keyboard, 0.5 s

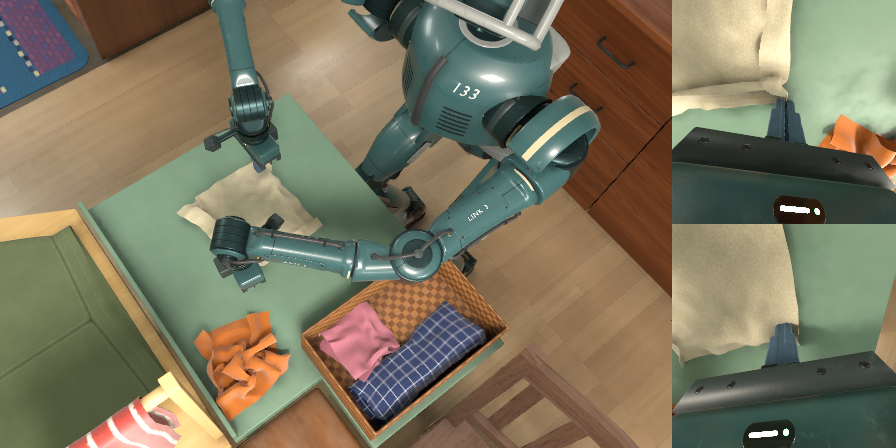R -111 1199 685, 3 100 -4, -61 5 79, 0. L -123 1191 444, 4 99 10, 47 7 -88, 2. Base. Camera 1212, 4 91 42, 100 -4 0

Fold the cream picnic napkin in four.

R> d3 r2 w6 L> x2
